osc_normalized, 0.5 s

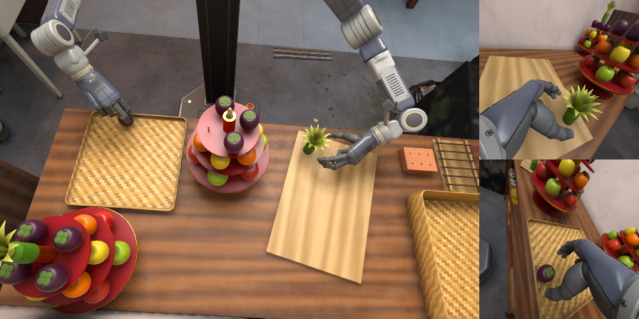R 393 -264 87, 0 0 -100, 63 77 0, 78, tips 15 0 124, 23 93 125, 6 93 125, -10 41 66, -22 39 60. L 462 387 71, -26 -75 -61, -94 33 0, 78, tips 15 0 125, 24 -93 125, 6 -93 126, -10 -40 66, -21 -39 60. Base. Camera 820 94 809, -37 3 -93, -6 100 6

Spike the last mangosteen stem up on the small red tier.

[0.013, 0.006, -0.171, 0.006, 0.004, -0.010, -0.20, 0.000, 0.087, 0.006, 0.001, -0.076, 0.002, 0.000, -0.075, 0.000, 0.000, 0.000, 0.000, 0.000, 0.000, 0.000, 0.000, 0.000, 0.000, 0.000, 0.000, 0.000, -0.63, 0.000, 0.000, 0.000, 0.000, 0.000, 0.000, 0.000, 0.000, 0.000, 0.000, 0.000, 0.000, 0.000, 0.000, 0.000, 0.000, 0.000, 0.000]
